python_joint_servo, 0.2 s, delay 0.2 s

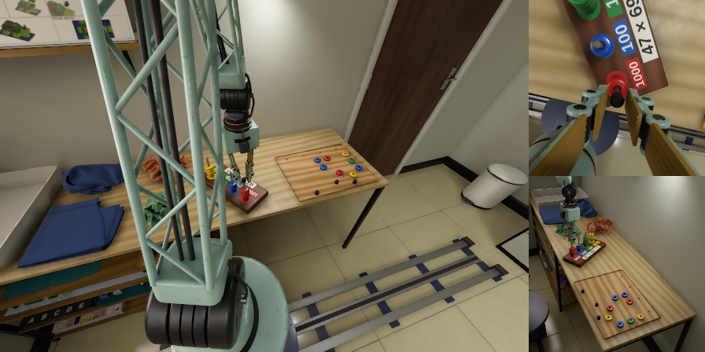R joints 111 18 140 0 22 -26, -138 -434 170, 0 0 -100, -100 -8 0, 28. Torso joints 54. Base. Head -108 44. Camera -45 132 727, -22 -69 -69, -95 31 0
arm.servo_j([1.940, 0.314, 2.436, -0.002, 0.390, -0.451])
arm.gripper.move(0.028)
torso.move(0.054)
base.move(0.000, 0.000, 0.000)
head.move(-1.883, 0.767)

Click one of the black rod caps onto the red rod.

arm.servo_j([1.940, 0.275, 2.416, -0.002, 0.448, -0.451])
